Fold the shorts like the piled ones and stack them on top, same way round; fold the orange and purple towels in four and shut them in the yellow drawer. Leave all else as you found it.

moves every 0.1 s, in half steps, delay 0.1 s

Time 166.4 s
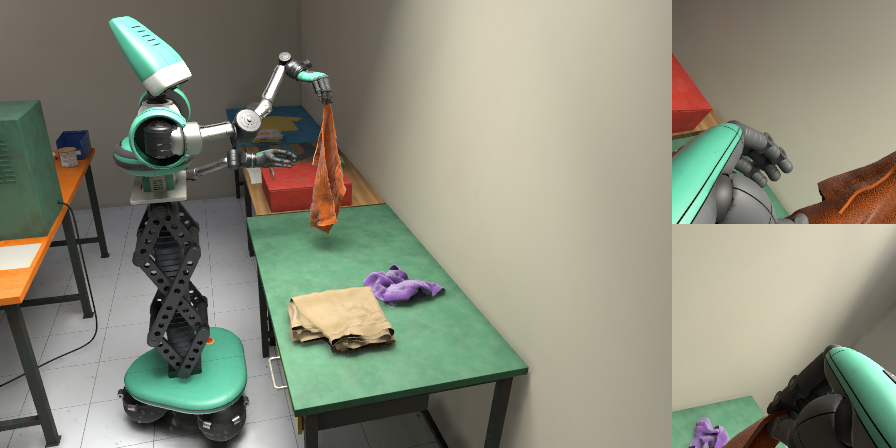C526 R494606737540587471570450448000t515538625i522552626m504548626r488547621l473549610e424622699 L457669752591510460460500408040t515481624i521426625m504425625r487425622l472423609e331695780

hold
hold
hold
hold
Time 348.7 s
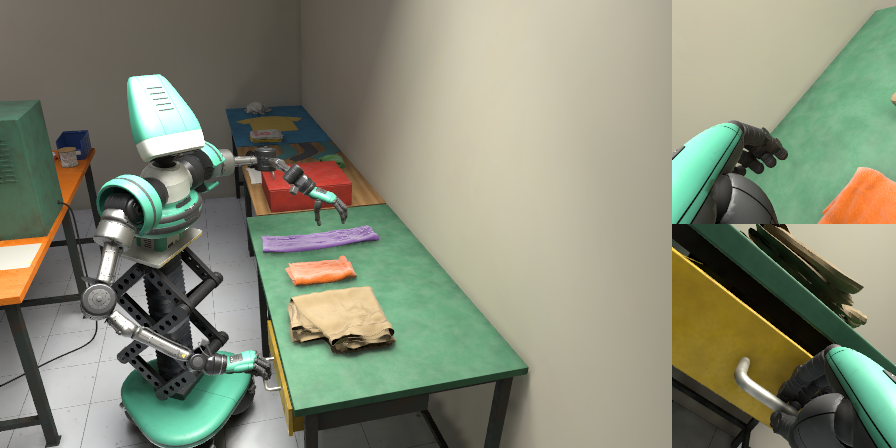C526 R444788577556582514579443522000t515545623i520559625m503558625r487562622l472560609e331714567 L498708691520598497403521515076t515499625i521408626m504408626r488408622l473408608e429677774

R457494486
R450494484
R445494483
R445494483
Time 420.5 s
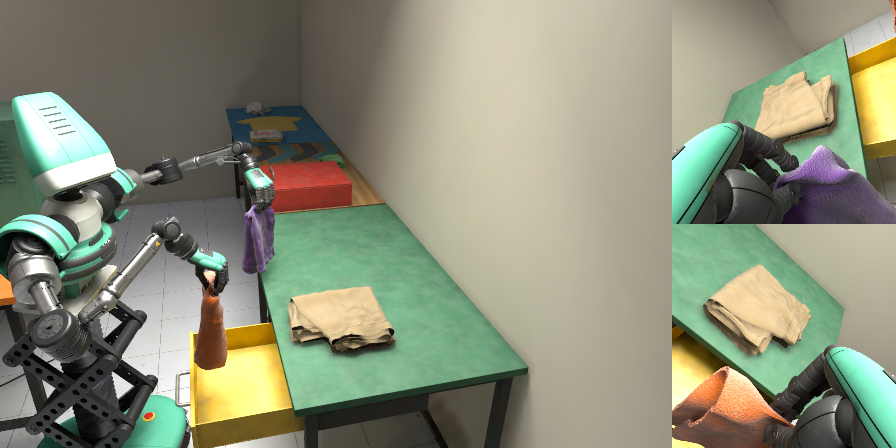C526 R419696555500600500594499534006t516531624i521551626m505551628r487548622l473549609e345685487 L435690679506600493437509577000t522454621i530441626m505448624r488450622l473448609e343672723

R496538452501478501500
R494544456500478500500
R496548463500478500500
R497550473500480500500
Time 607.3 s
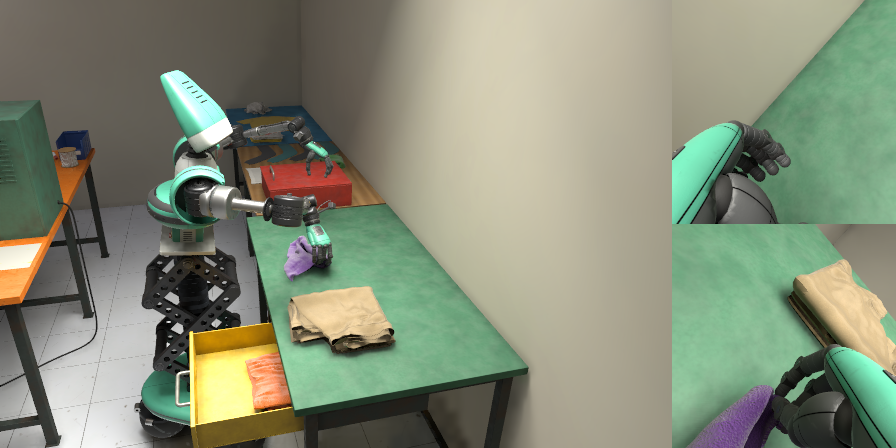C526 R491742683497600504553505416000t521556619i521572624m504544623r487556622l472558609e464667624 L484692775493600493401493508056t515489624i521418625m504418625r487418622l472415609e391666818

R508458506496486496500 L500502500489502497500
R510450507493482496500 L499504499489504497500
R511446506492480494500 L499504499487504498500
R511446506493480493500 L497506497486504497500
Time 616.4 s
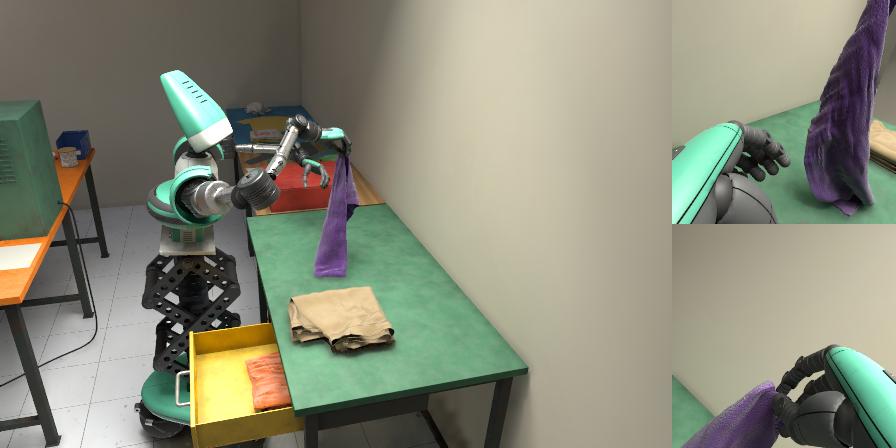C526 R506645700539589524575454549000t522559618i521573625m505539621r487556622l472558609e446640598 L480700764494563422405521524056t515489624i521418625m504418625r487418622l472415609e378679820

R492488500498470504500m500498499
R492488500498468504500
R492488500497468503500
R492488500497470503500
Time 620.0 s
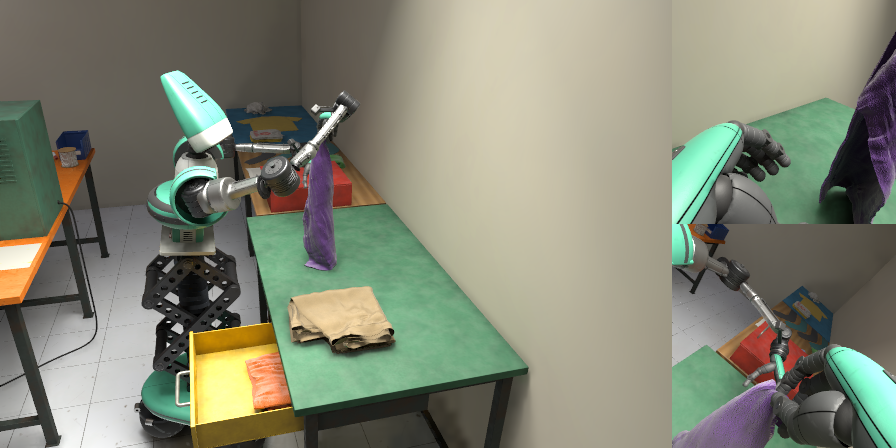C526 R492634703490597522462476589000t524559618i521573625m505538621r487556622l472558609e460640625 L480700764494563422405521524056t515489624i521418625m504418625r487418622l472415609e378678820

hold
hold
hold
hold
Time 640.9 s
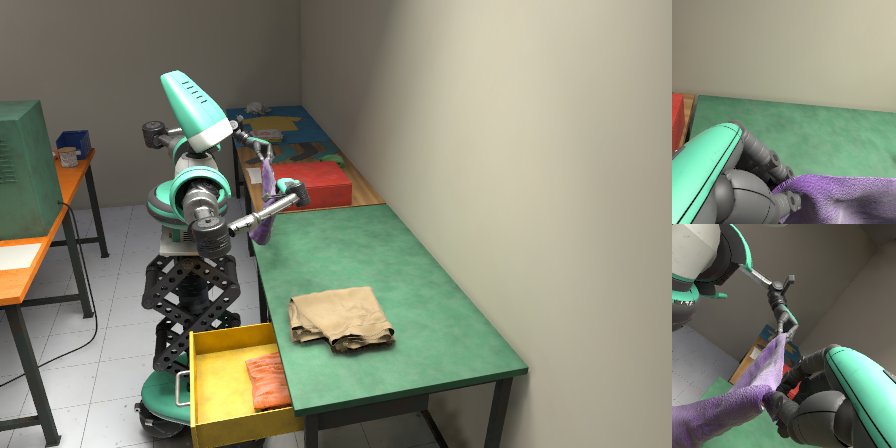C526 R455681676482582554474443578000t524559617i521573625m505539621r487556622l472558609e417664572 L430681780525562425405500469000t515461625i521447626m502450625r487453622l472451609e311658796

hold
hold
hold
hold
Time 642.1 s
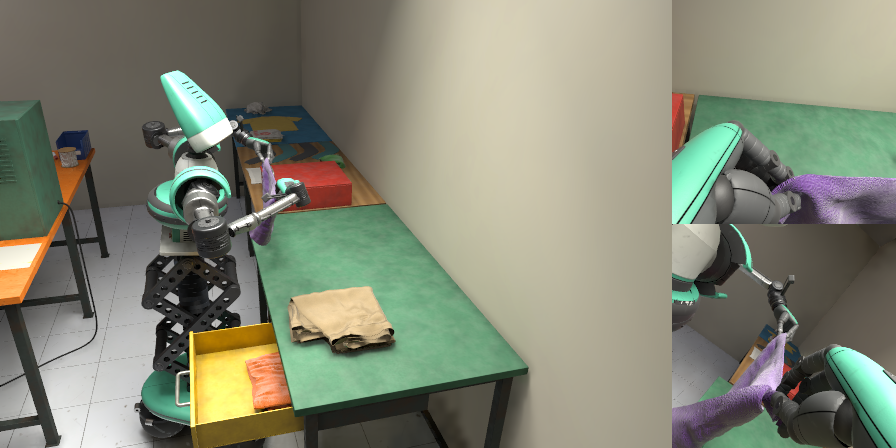C526 R455681676482582554474443578000t524559617i521573625m505539621r487556622l472558609e417664572 L430681780525562425405500469000t515461625i521447626m502450625r487453622l472451609e311658796

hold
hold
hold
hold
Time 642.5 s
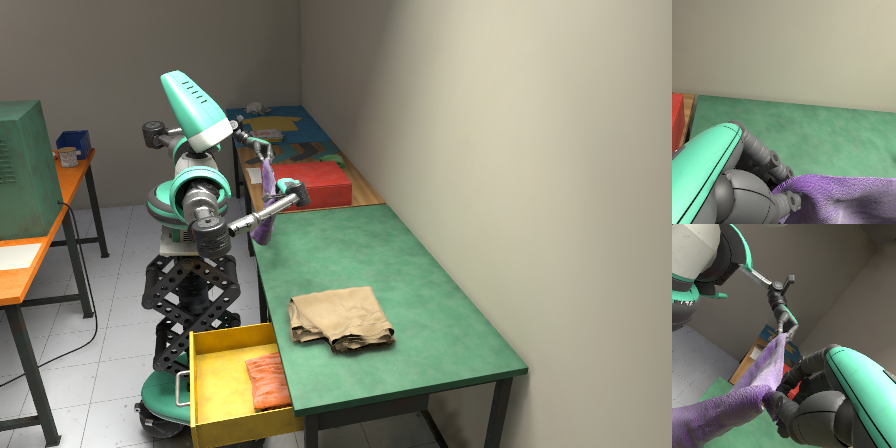C526 R455681676482582554474443578000t524559617i521573625m505539621r487556622l472558609e417664572 L430681780525562425405500469000t515461625i521447626m502450625r487453622l472451609e311658796

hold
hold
R500500500499494499500
R500500500497488497500 L499500499
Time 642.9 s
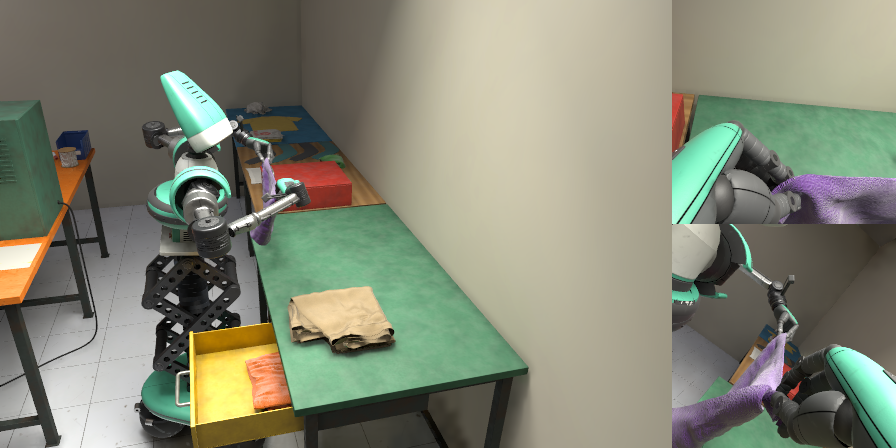C526 R454681676481582554473443577000t524559617i521573625m505539621r487556622l472558609e417665572 L430681780525562425405500469000t515461625i521447626m502450625r487453622l472451609e311658796

R501500501496482496500 L500502500
R501500501493478496500 L499502501
R500502500492476494500 L499502501
R500502500493476493500 L499502501
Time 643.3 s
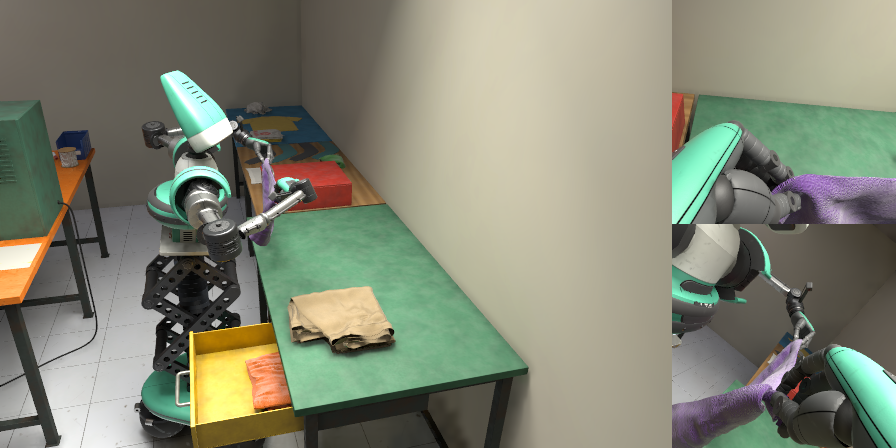C526 R454682676477585547459448575000t524559617i521573625m505539621r487556622l472558609e425669576 L430682780525562425405500469000t515461625i521447626m502450625r487453622l472451609e311658796

R499500501495476494500e540512522 L499502501
R499500501493476496500 L499502501
R499502501492476494500 L497502500
R499502501493476493500 L497502500
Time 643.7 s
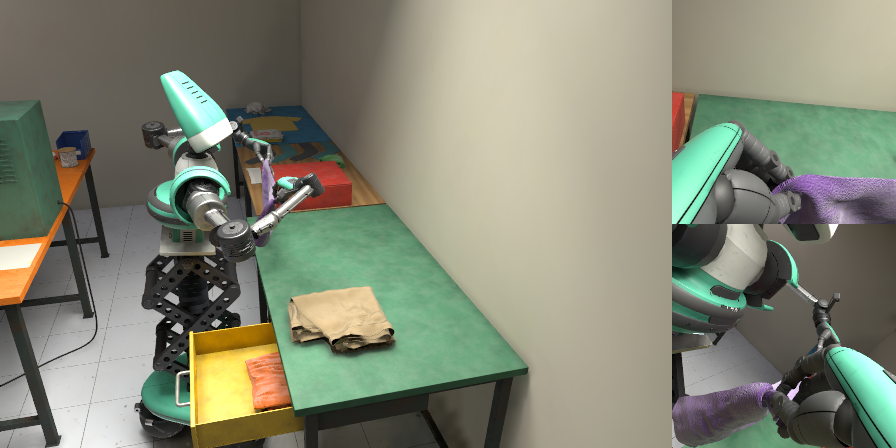C526 R454682676473588538444453569000t524559617i521573625m505538621r487556622l472558609e434672581 L429683781525562425405500469000t515461625i521447626m502450625r487453622l472451609e311658795

R500500500495474494500 L499502501
R500500500495474494500 L499502501
R500502503492476494500 L499502501
R499502501492476494500
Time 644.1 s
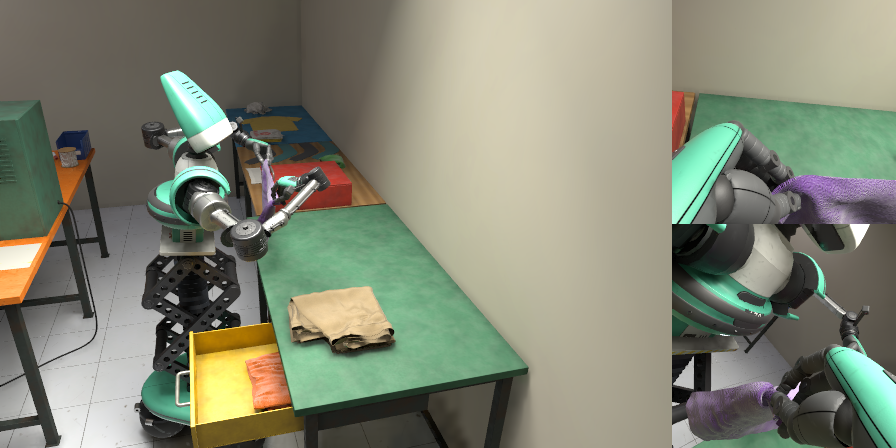C526 R454683676471591528430460559000t524559617i521573625m505538620r487556622l472558609e442674587 L429683781525562425405500469000t515461625i521447626m502450625r487453622l472451609e311658795

R499500501495476494500 L499502501
R499500501495476494500 L497502500
R499502501493476493500e526496528
R499502501492478494500 L499502501
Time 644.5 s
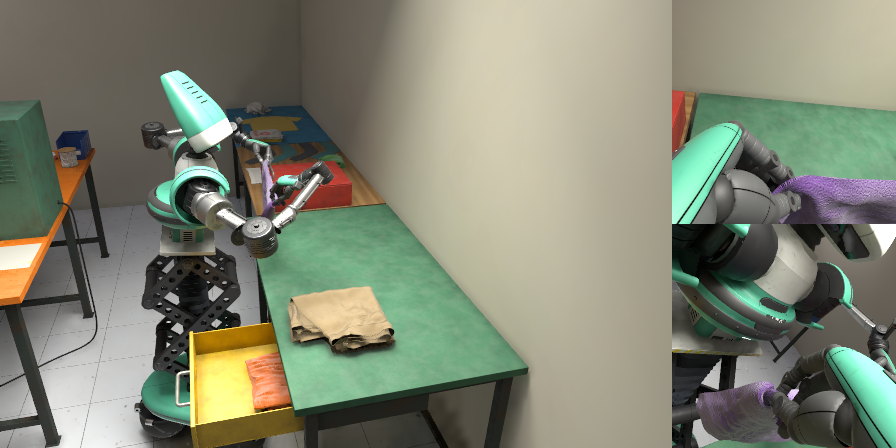C526 R454684676471594519419466547000t524559617i521573625m505538620r487556622l472558609e448674593 L429684781525562425405500469000t515461625i521447626m502450625r487453622l472451609e310658795

R497500500494482497500
R497500500497486497500 L499502501
R500500500
hold
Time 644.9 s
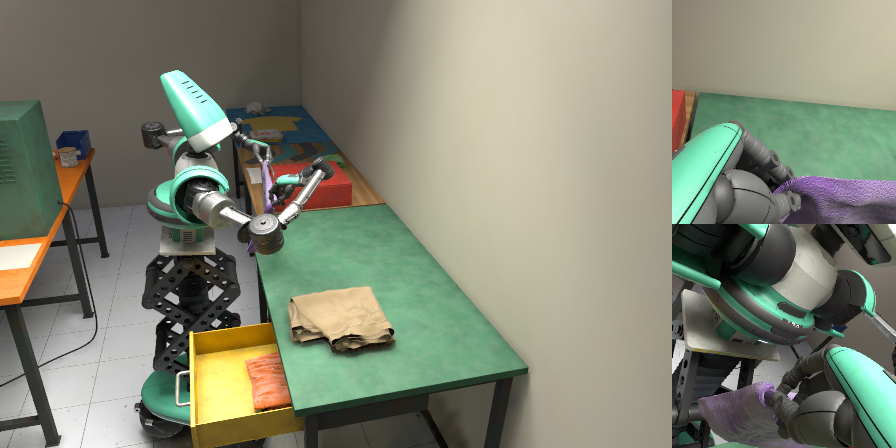C526 R454684676472595513414469539000t524559617i520573625m505538620r487556622l472558609e451674597 L428684781525562425405500469000t515461625i521447626m502450625r487453622l472451609e310658795

hold
hold
hold
hold
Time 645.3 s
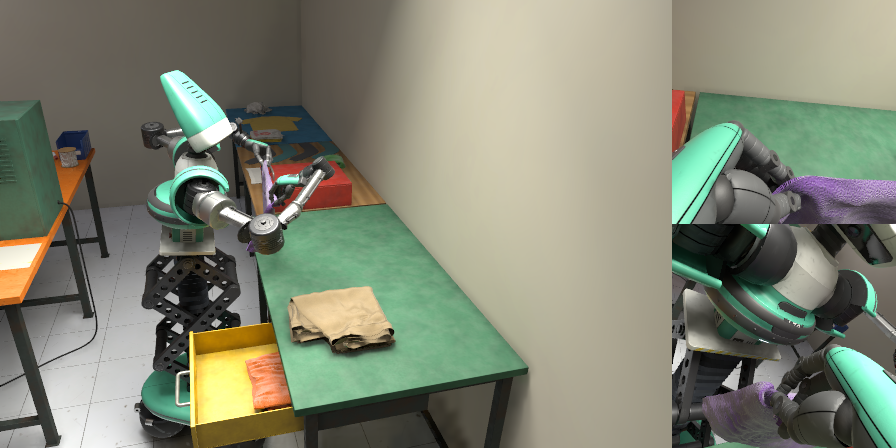C526 R454684676472595513414469540000t524559617i520573625m505538620r487556622l472558609e451674597 L428684781525562425405500469000t515461625i521447626m502450625r487453622l472451609e310658795

hold
hold
hold
hold
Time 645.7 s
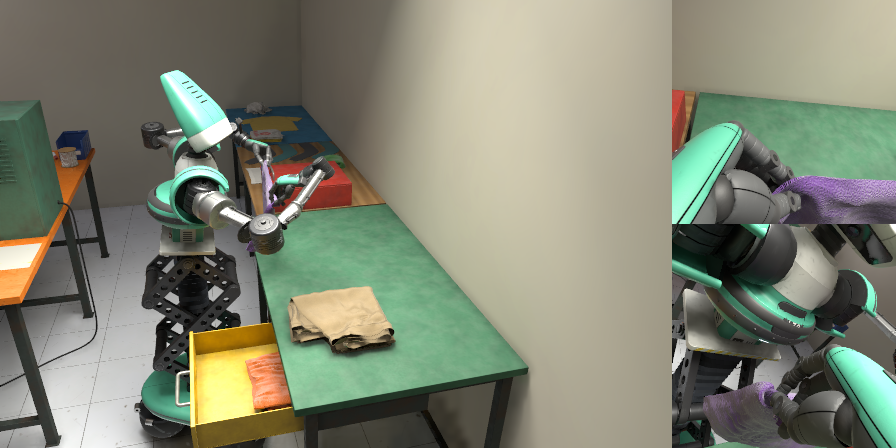C526 R454684676472595513414469540000t524559617i520573625m505538620r487556622l472558609e451674597 L428684781525562425405500469000t515461625i521447626m502450625r487453622l472451609e310658795

hold
hold
hold
hold
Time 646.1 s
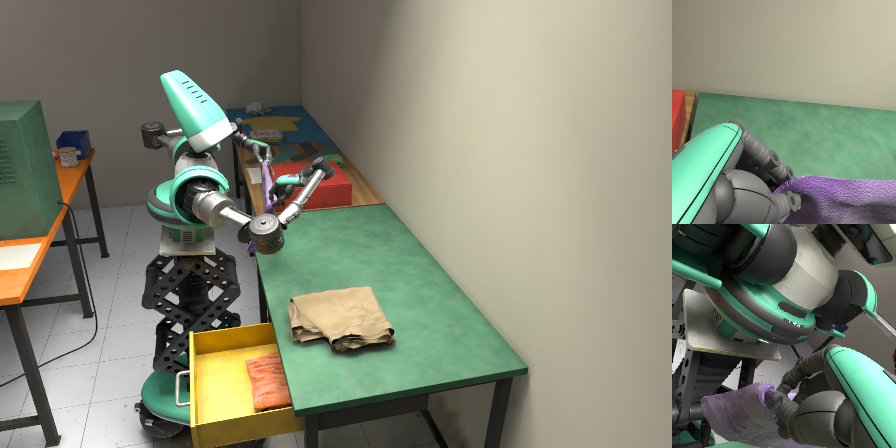C526 R454684676472595513414469540000t524559617i520573625m505538620r487556622l472558609e451674597 L428684781525562425405500469000t515461625i521447626m502450625r487453622l472451609e310658795

hold
hold
R503514500 L501510501
R507530502 L504522502
R513546502500502500500 L511532503
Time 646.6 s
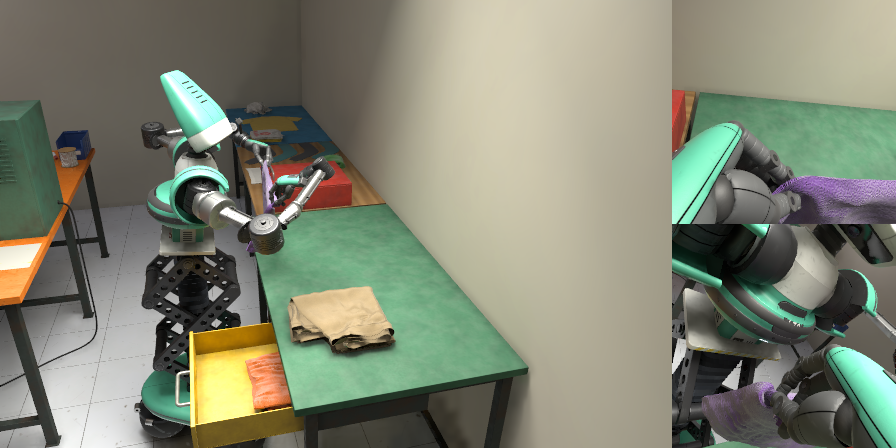C526 R454686676472595513414469540000t524559617i520573625m505538620r487556622l472558609e451675597 L429686781525562425405500469000t515461625i521447626m502450625r487453622l472451609e311658795

R517552503500504500500 L515538505
R520554503500506500500 L518540505
R520552503500506500500e497510500 L520540503501498501500
R521548505499506499500 L524540505503496503500
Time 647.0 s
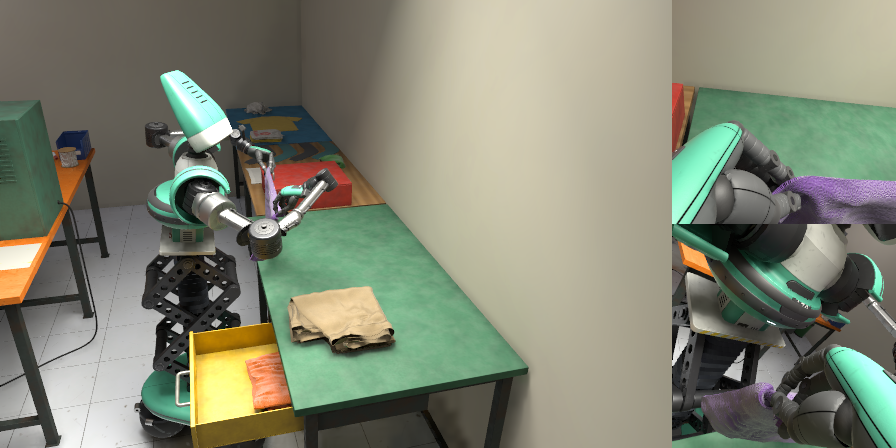C526 R458697677472595514415468542000t524559617i520573625m505538620r487556622l472558609e450679596 L432694782525562425405500469000t515461625i521447626m502450625r487453622l472451609e314658799

R525544506497508497500 L528540507507496504500
R529544508497512497500 L531540507508496506500
R532544508499512499500 L535538508508494506500
R534542507500510497500 L539538510508494506500
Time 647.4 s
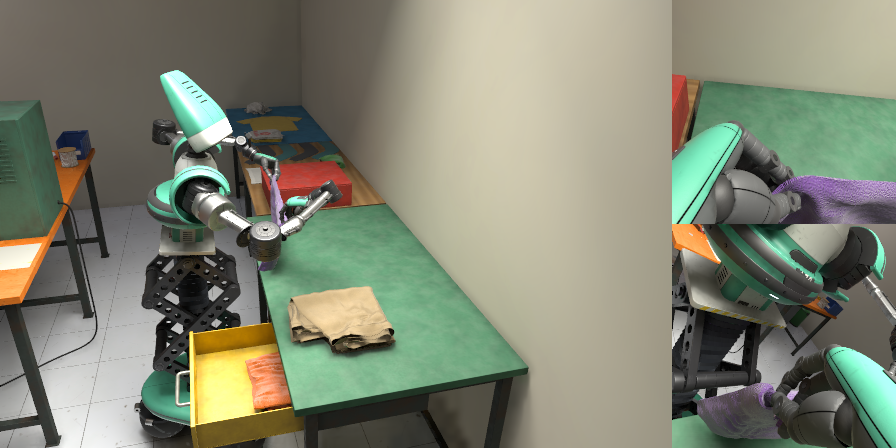C526 R464707678474595514418470549000t524559618i521573625m505538620r487556622l472558609e450682598 L438703783524566429406498466000t515461625i521447626m502450625r487453622l472451609e322656806

R537540507500510497500 L542540510508494506500
R538538508497512497500 L545540510507494504500
R536538510497512497500 L546540511505494506500
R538536508500512497500 L546538511507496507500
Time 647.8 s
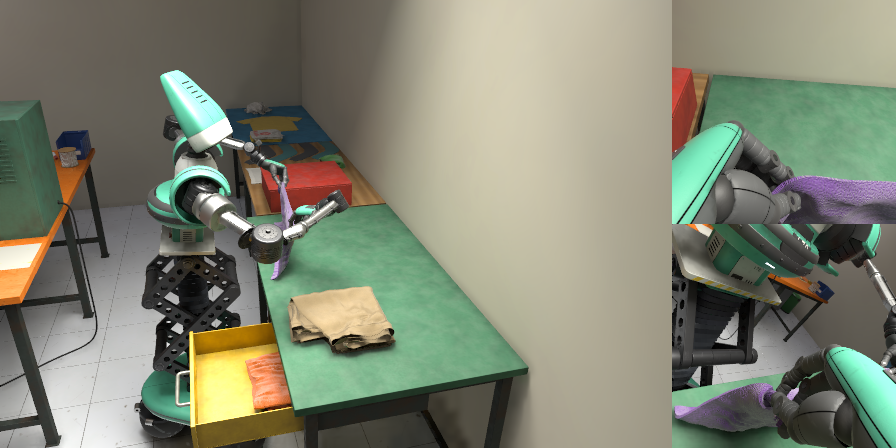C526 R472716680476596516422472556000t524559618i521573625m505538620r487556622l472558609e451684600 L448712786524570433408496462000t515461625i521447626m502450625r487453622l472451609e334655813

R538536508500510497500e509504513 L548538510508496506500
R538536508497510497500 L546538511508494506500
R536534510497512497500 L545538510508494506500
R535534508500512497500 L544536511508494506500
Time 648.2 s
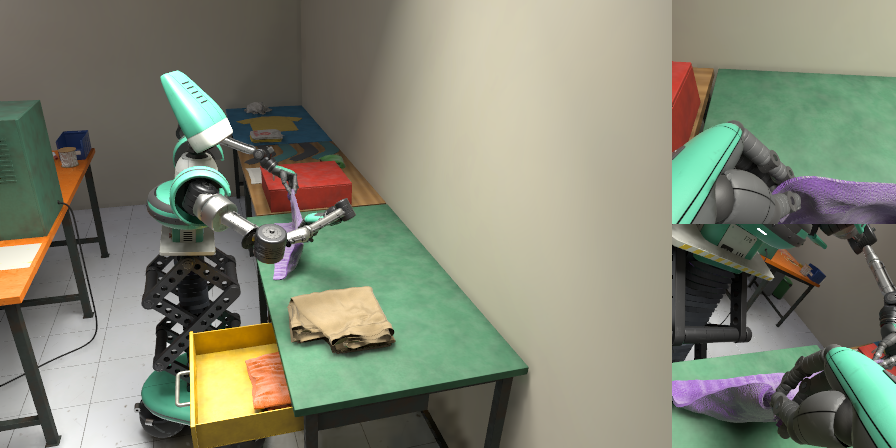C526 R480724682479596516426473562000t524559618i521573625m505538620r487556622l472558609e453686604 L458721788523575438409493459000t515461625i521447626m502450625r487453622l472451609e345660819

R534536507500512497500 L542536510507494507500
R532534508499512499500 L542536510505494506500
R535532508497514497500 L545536510505494506500
R535532508497514497500 L545536510507494507500
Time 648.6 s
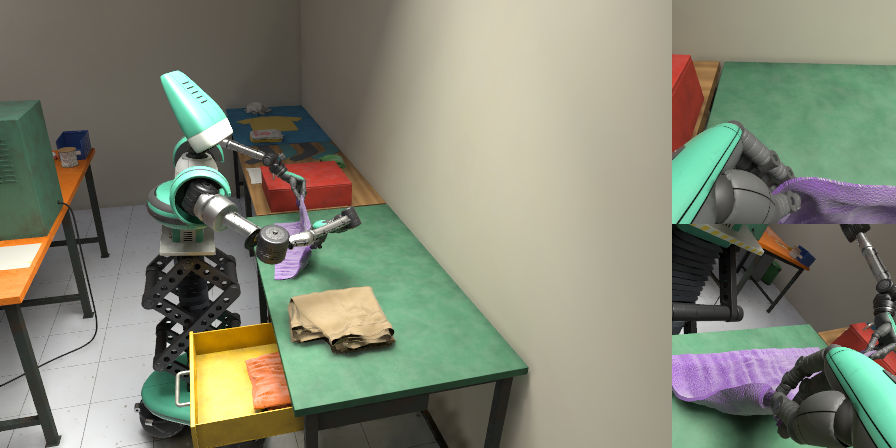C526 R488731684482597518432475569000t524559618i521573625m505538620r487556622l472558609e454689607 L468729790521578442411491455000t515461625i521447626m502450625r487453622l472451609e356668821

R534532507497512497500 L544536511507494507500
R532532508499512499500 L544536511505494506500
R534532510499514499500 L545534510505494506500
R534532510497514497500 L545534510504494507500
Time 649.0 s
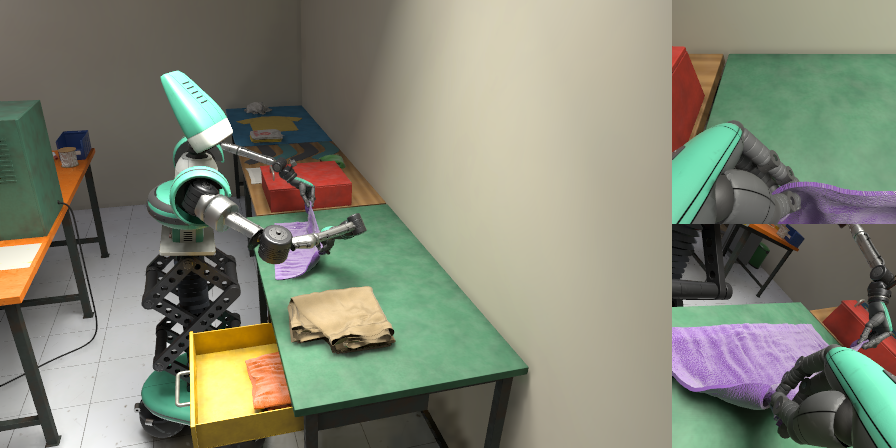C526 R495739686484597518439476575000t524559618i521573625m505538621r487556622l472558609e456691612 L477737793519582446414488451000t515461625i521447626m502450625r487453622l472451609e366676822

R535530508497514497500 L545534510504494507500
R534532510497514497500e508502523 L545536510507494507500e551524490
R535532508499514496500e508502523 L544536508507494507500
R535532508500512497500 L544536508505496506500
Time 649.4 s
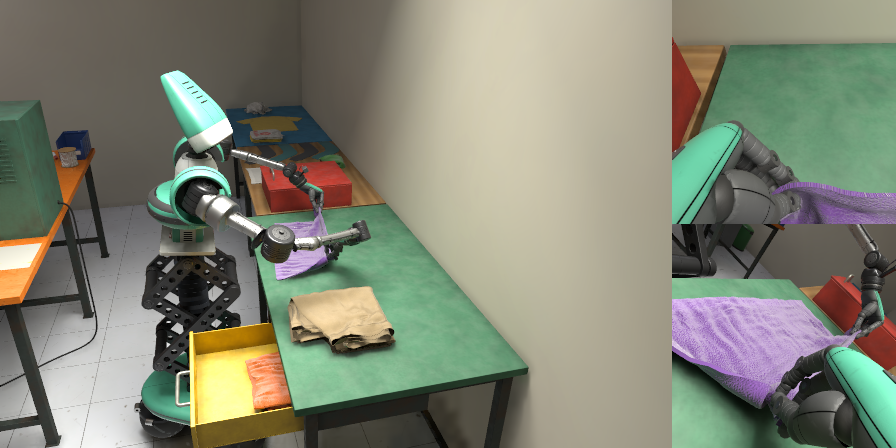C526 R504746688488598518447479582000t524559618i521573625m505539621r487556622l472558609e457692617 L488746795516585450417484447000t515461625i521447626m502450625r487453622l472451609e377682820

R534534510500512500500 L542536507505498506500
R528526509499510499500 L534528507504500504500
R520516506499506499500 L524520505503500503500
R510508502 L511510503
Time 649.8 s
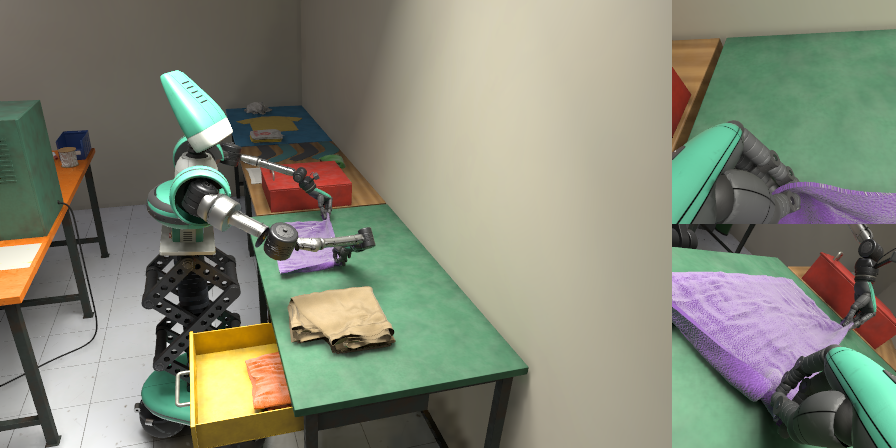C526 R510752690489598518453479586000t524559618i521573625m505539621r487556622l472558609e459694624 L495752796513586452418483446000t515461625i521447626m502450625r487453622l472451609e386687817

L503502500501500501500
L499498499
hold
hold
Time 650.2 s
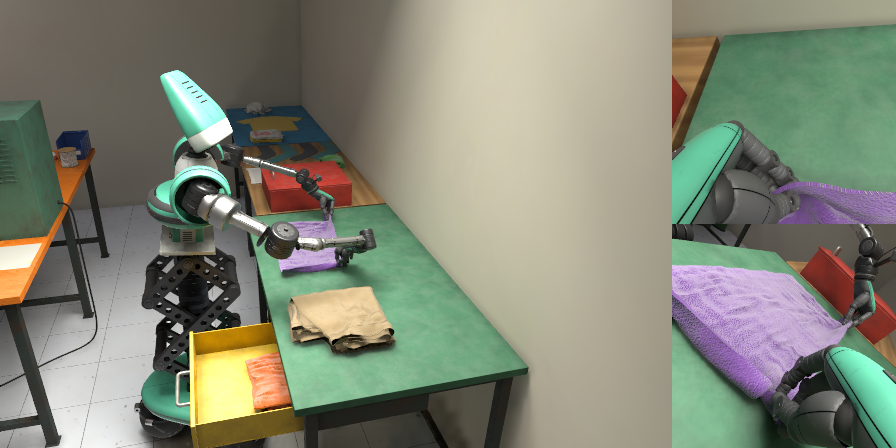C526 R510753690490598518453479586000t524559618i521573625m505539621r487556622l472558609e459694624 L496753796513587452418482446000t515460625i521447626m502450625r487453622l472451609e387687816

hold
hold
hold
hold
R500500497504506502500
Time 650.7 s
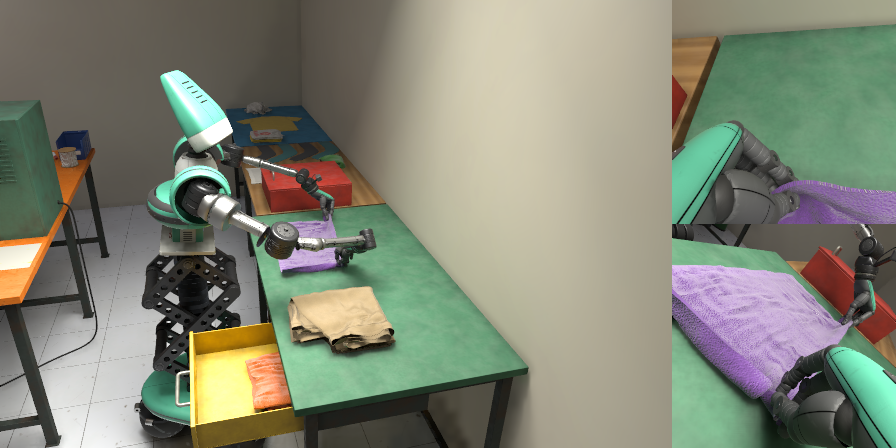C526 R510753690490598518453479586000t524559618i521573625m505539621r487556622l472558609e459694624 L496753796513587452418482446000t515460625i521447626m502450625r487453622l472451609e387687816

R500500494511510503500
R500500492517512506500
R502502490518512508500
R503504489518514508500
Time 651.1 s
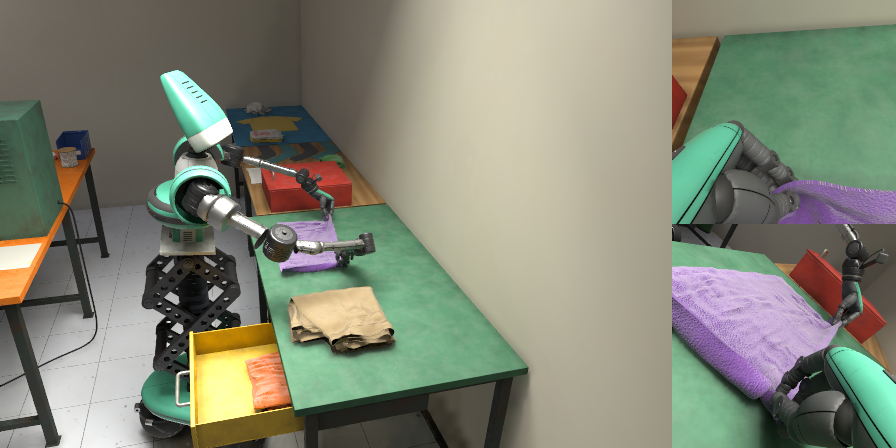C526 R510753689488595527460470587000t524559618i521573625m505539621r487556622l472558609e457697621 L496753796513587452418482446000t515460625i521447626m502450625r487453622l472451609e387687816

R503504492518516508500
R502502490518516508500
R500502489518514508500
R500502492517512506500
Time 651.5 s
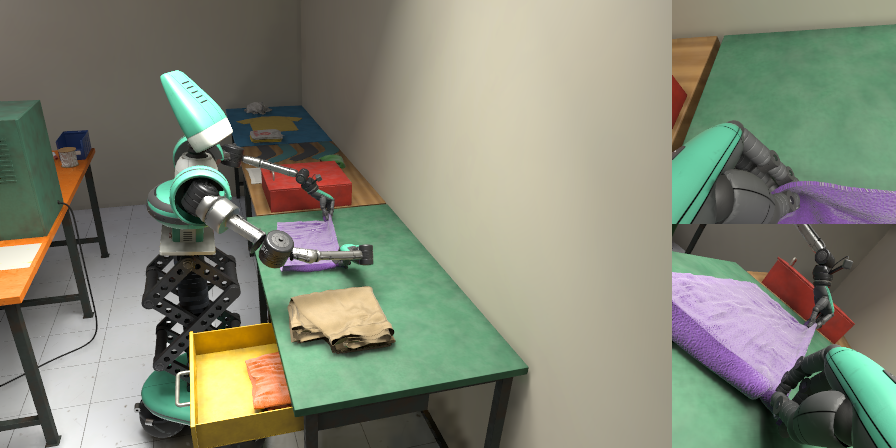C526 R511753687486589543473455585000t524559617i521573625m505539621r487556622l472558609e453700618 L496753796513587452418482446000t515460625i521447626m502450625r487453622l472451609e387687816

R502502496511508503500
R501502499504504502500
hold
hold
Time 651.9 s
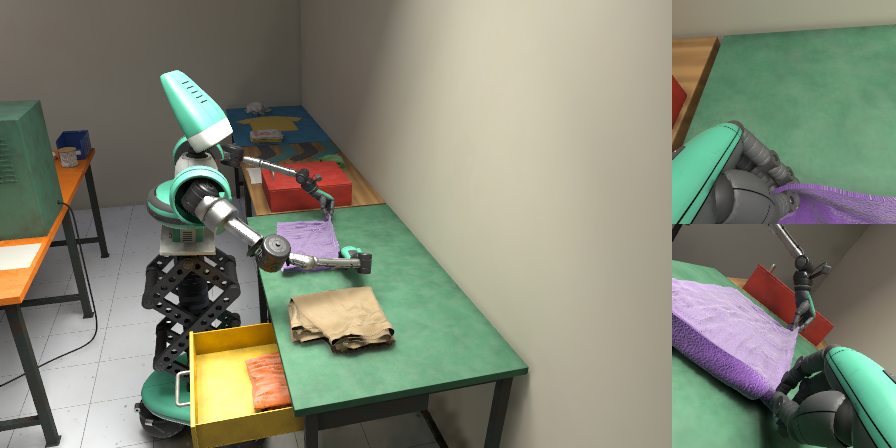C526 R511754687487587548477450584000t524559617i521573625m505539621r487556622l472558609e452702617 L496753796513587452418482446000t515460625i521447626m502450625r487453622l472451609e387687816

R499498499
hold
hold
hold
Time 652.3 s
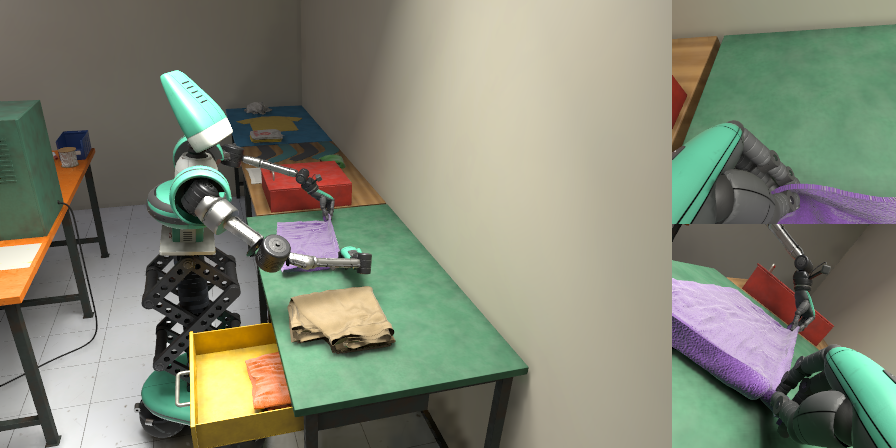C526 R511754687486587548477450584000t524559617i521573625m505539621r487556622l472558609e452702617 L496753796513587452418482446000t515460625i521447626m502450625r487453622l472451609e387687816

hold
R502498496t495514491
R502498493t494500498i500490498m499508502r500506500l500505501
R502498490t492475506i500498500m499525505r500511500l499512501
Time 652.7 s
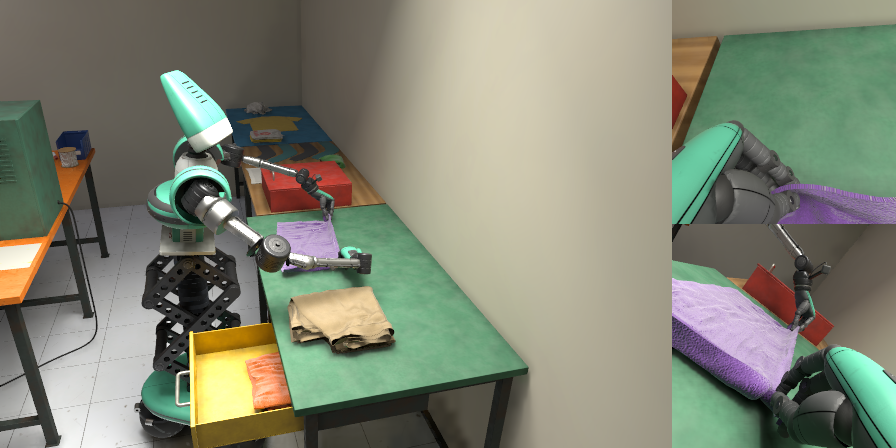C526 R511754686486587548477450584000t524559617i521573625m505539620r487557622l472559610e452702617 L496753796513587452418482446000t515460625i521447626m502450625r487453622l472451609e387687816

R502498490t491460507i500503500m500533505r501515500l499518500
R502498490t492459507i500505501m499535504l501515499
R502496490t495470502m499524501r500510500l501510499
R502496490t498489500m499514500r500507500
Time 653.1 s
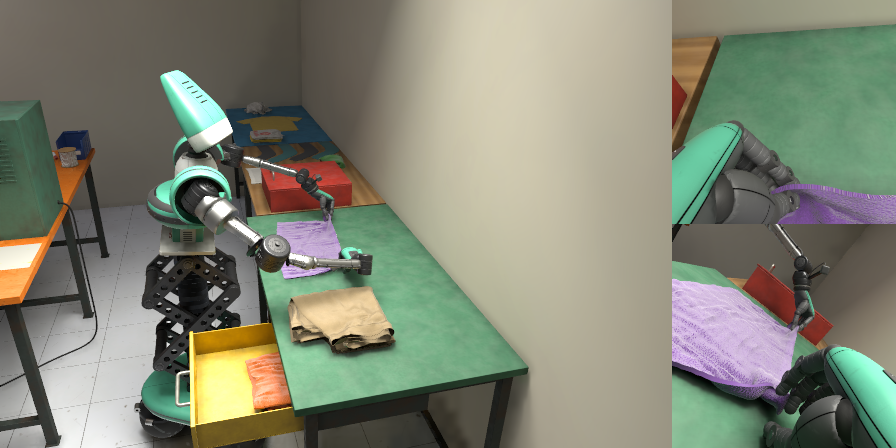C526 R512753684486587548477450584037t516523624i521577625m504573625r488571622l472576610e452701616 L496753796513587452418482446000t515460625i521447626m502450625r487453622l472451609e387687816

R502500490t499494500
R502502490m500499500
R502500490t500496500i500499500m500496500
R502500490m500495500
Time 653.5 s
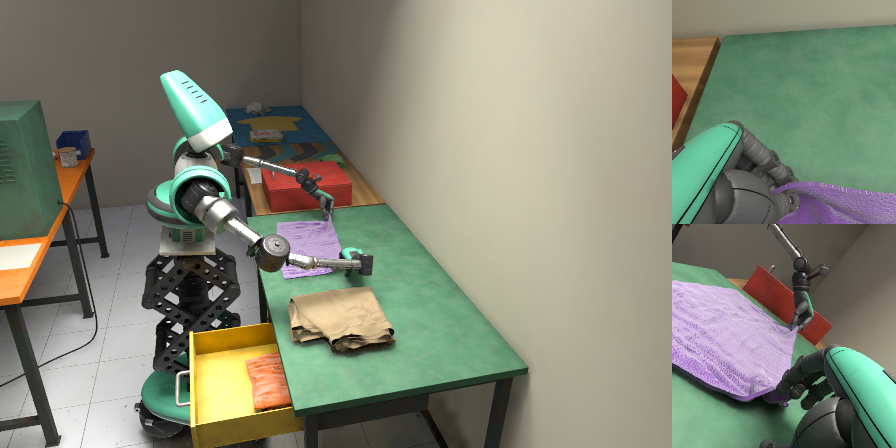C526 R512753682486587548477450584046t515517624i521577626m504580625r488577622l472579609e452701616 L496753796513587452418482446000t515460625i521447626m502450625r487453622l472451609e387687816

R503498492
R503498492
R502498493
R500498494t500498501
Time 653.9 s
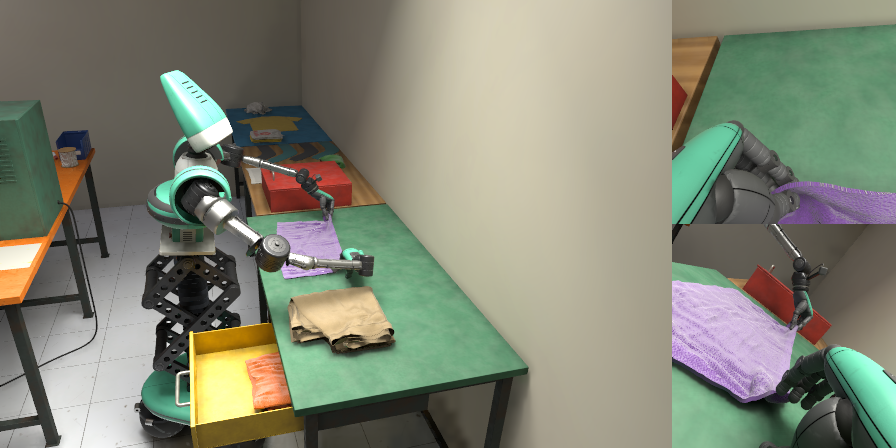C526 R513752681486587548477450584046t515516624i521577626m504577625r488577622l472579609e452701615 L496753796513587452418482446000t515460625i521447626m502450625r487453622l472451609e387687816

hold
hold
Rt500499500
R500498500t501500500e502494496
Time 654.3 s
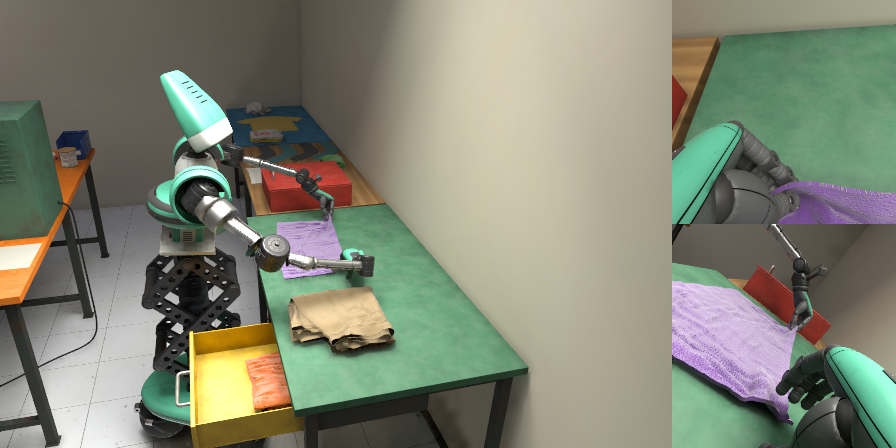C526 R513752680486587548477450584047t515515625i521577626m504577625r488577622l472579609e452701615 L496753796513587452418482446000t515460625i521447626m502450625r487453622l472451609e387687816

R497484500497502500500e499488482
R497468500493502498500t501501500e494484470
R496452498492504497500t500502500e493478460
R492444497489506497500
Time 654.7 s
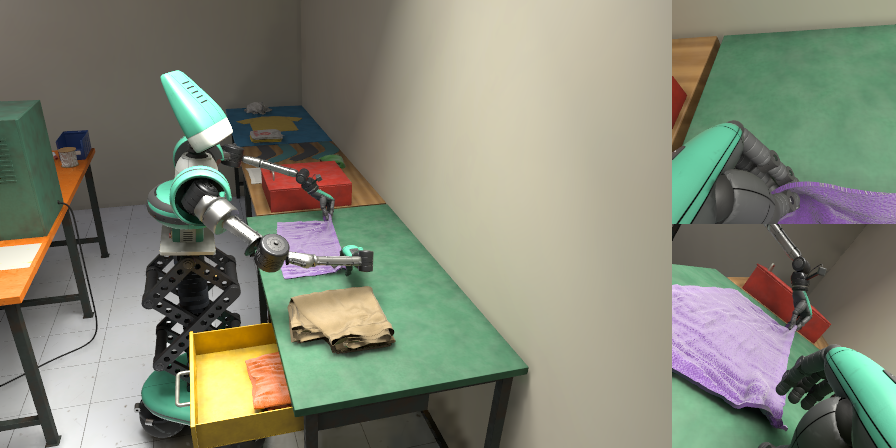C526 R512746680488589544478454586046t515515625i521577626m504577625r488577622l472579609e451697609 L496753796513587452418482446000t515460625i521447626m502450625r487453622l472451609e387687816

R487440498482512498500
R483440499479516498500
R477442502479518498500
R472446502477520499500
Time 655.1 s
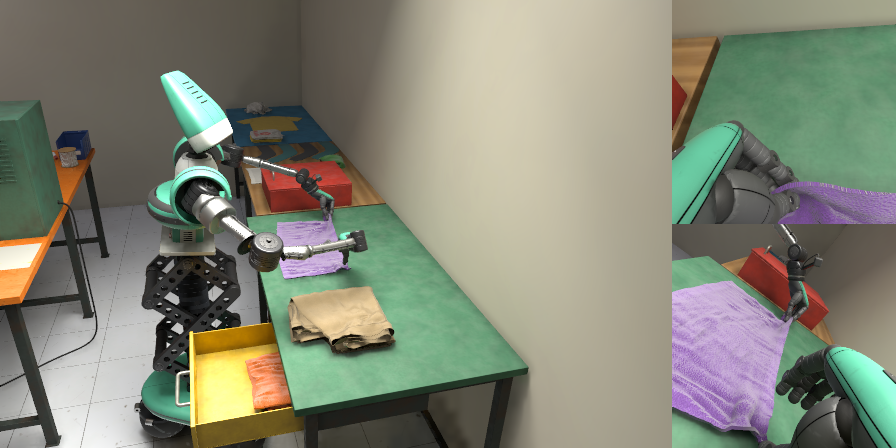C526 R509734679494595532487468594045t515516625i521577626m504577625r488577622l472579609e448690598 L496753796513587452418482446000t515460625i521447626m502450625r487453622l472451609e387687816

R467448503476520498500
R467450503479520498500
R472462505483516499500
R479474504489510500500
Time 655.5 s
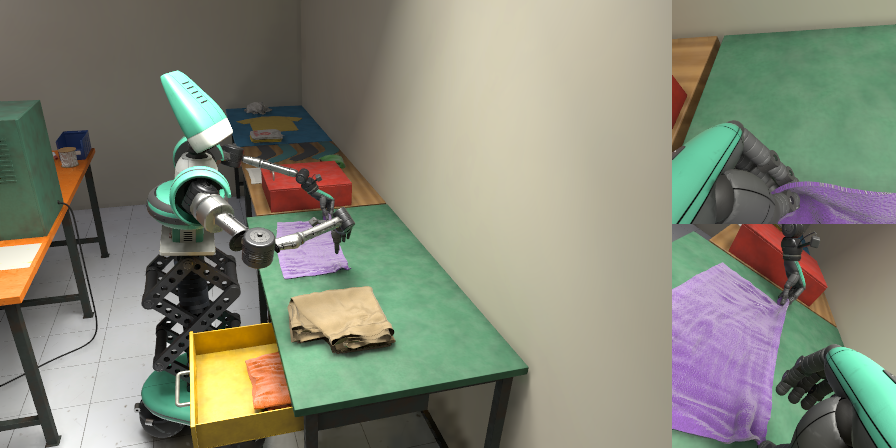C526 R503724679500599517501483599045t515516625i521577626m504577625r488577622l472579609e444682591 L496753796513587452418482446000t515460625i521447626m502450625r487453622l472451609e387687816

R489486502494504500500
hold
hold
R500500500500500500500
hold
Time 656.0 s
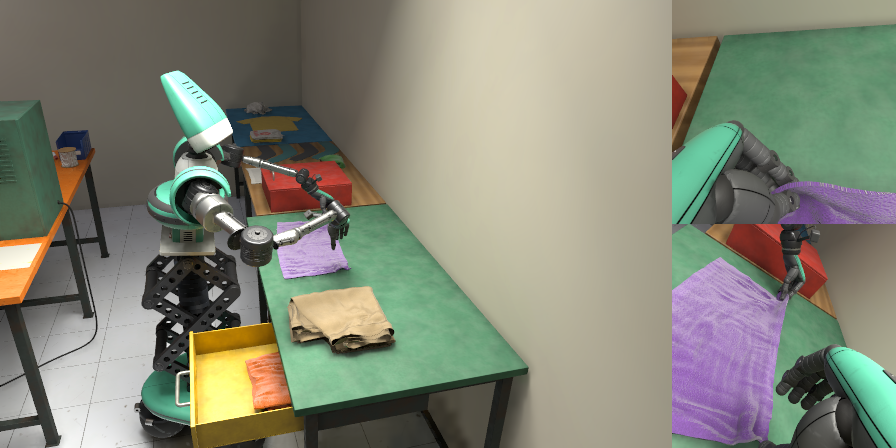C526 R501723680500599514503486599045t515516625i521577626m504577625r488577622l472579609e444681590 L496753796513587452418482446000t515460625i521447626m502450625r487453622l472451609e387687816

Lt505463480m503509495
L503500503t503476488i498514494m502502497r499492501l498493501
L507498504t501503498i500493500m502485501r498479502l498483502
L508498506t500523500i500482499m501479500r500473501l499476501
L508498506t501526500i501478499m501476500r501482499l502477499
